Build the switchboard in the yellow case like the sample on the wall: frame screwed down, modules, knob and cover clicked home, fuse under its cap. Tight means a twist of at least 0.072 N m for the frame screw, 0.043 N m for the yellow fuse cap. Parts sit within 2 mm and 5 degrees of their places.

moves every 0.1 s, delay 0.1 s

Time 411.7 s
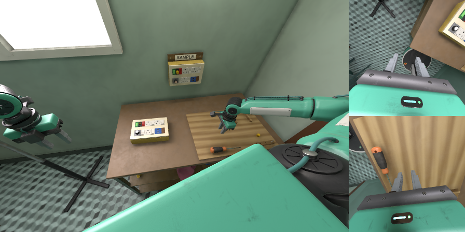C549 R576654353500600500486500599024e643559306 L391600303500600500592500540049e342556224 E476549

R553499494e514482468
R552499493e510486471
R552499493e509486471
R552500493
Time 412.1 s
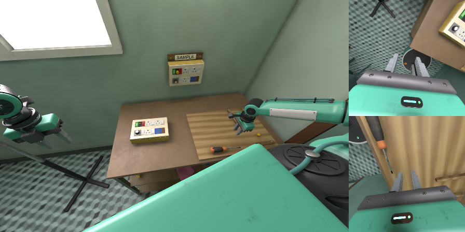C549 R600654351500600500486500599024e649551291 L391600303500600500592500540049e342556224 E476549

R552500493
R552499494
R552499494500499499500
R552499493
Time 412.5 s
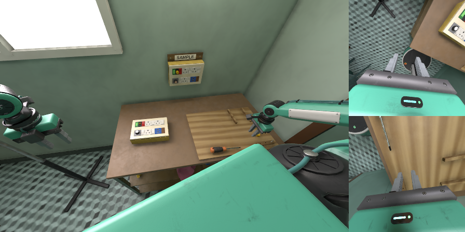C549 R626654348500600500486500599024e652543278 L391600303500600500592500540049e342556224 E476549

R551499493500500500500e502496485
R551499494
R551500494
R546508494
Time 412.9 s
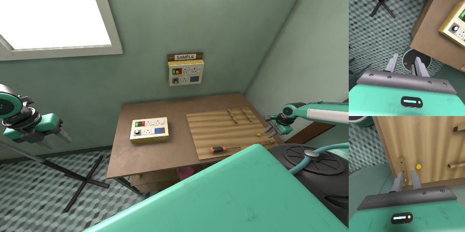C549 R646654346500600500485500599024e652541274 L391600303500600500592500540049e342556225 E476549

R538517495
R523520497
R509518498
R502510498
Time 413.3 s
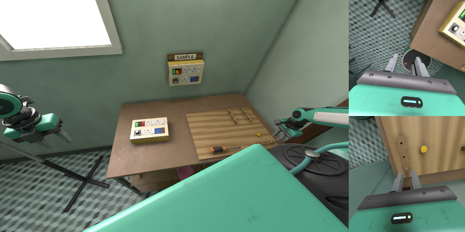C549 R660661345500600500485500599024e652543276 L391600303500600500592500540049e341556225 E476549

hold
hold
hold
hold
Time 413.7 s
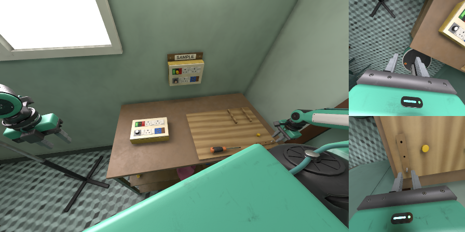C549 R661663344500600500486500599024e652544277 L391600303500600500592500540049e342556225 E476549

hold
R498499499
R497499499
hold
hold
